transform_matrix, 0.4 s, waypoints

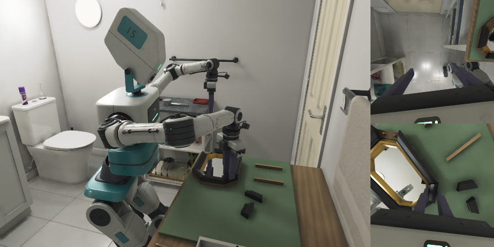R 482 -127 63, 1 0 -100, 57 -82 1, 29. L 390 380 182, 0 0 -100, 0 -100 0, 124. Base. Camera 422 -1058 642, -12 93 -36, 99 12 -1
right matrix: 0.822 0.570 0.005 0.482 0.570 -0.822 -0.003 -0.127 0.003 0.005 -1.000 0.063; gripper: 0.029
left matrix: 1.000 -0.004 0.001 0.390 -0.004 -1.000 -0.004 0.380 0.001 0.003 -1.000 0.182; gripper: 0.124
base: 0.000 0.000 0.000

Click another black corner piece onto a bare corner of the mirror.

right matrix: 0.822 0.570 0.006 0.481 0.570 -0.822 -0.003 -0.126 0.003 0.005 -1.000 0.057; gripper: 0.019
left matrix: 1.000 -0.004 0.001 0.390 -0.004 -1.000 -0.003 0.380 0.001 0.003 -1.000 0.182
